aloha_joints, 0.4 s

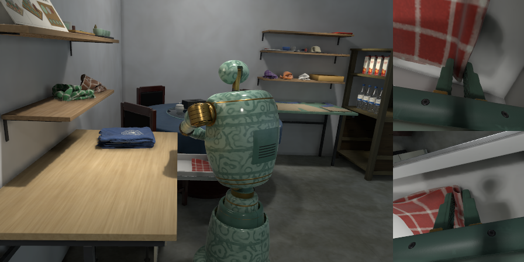R joints 40 34 -42 91 74 -95 -82, 513 -214 640, 12 16 -98, -55 -81 -20, 14. L joints 78 -16 -116 81 92 -94 103, 335 -100 641, 11 15 -98, -54 -82 -18, 17. Torso joints 220. Base. Camera -1022 1105 1397, 77 -58 -26, -59 -80 5
[1.360, -0.278, -2.033, 1.407, 1.600, -1.647, 1.793, 0.15, 0.692, 0.587, -0.742, 1.595, 1.295, -1.659, -1.439, 0.13, 0.220, 0.000, 0.000, 0.000]

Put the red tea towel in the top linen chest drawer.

[1.339, -0.268, -1.988, 1.419, 1.596, -1.674, 1.791, 0.28, 0.691, 0.611, -0.741, 1.623, 1.318, -1.692, -1.414, 0.28, 0.220, 0.000, 0.000, 0.000]
